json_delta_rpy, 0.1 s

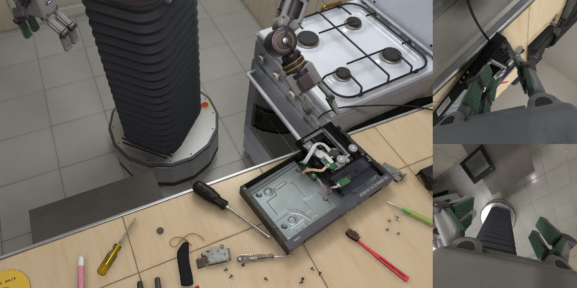R 506 43 274, 0 0 -100, 0 -100 0, 112. L 327 757 116, 26 73 -63, -58 64 50, 46. Camera 1060 725 891, -54 -21 -81, -38 92 1

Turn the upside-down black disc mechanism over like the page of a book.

{"left": {"position": {"x": -1.4, "y": -9.8, "z": -1.9}, "rotation": {"roll": 5.6, "pitch": 2.8, "yaw": -3.1}}}
